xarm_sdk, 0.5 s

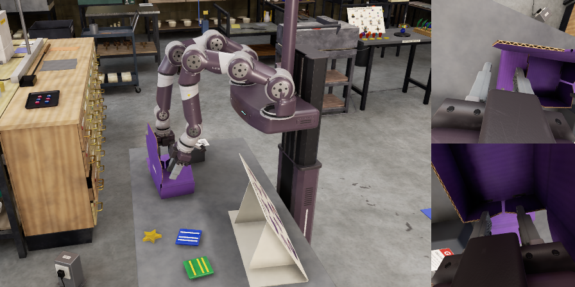R 437 -200 78, 1 0 -100, 100 5 1, 46. L 448 54 139, 41 -13 -90, 2 -99 16, 40. Base. Camera 693 1549 1026, -25 -86 -45, -96 28 -1
right.set_servo_cartesian([436.5, -200.4, 77.9, 179.7, 0.2, 92.7])
right.set_gripper_position(412)
left.set_servo_cartesian([448.4, 53.5, 138.9, 170.1, -23.9, 5.4])
left.set_gripper_position(361)
base.move(0.0, 0.0, 0.0)

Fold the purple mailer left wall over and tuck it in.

right.set_servo_cartesian([435.4, -200.7, 70.3, 180.0, 0.1, 92.7])
right.set_gripper_position(425)
left.set_servo_cartesian([449.2, 20.3, 95.5, 159.6, -29.6, 13.9])
left.set_gripper_position(677)
base.move(0.1, 0.0, 0.0)
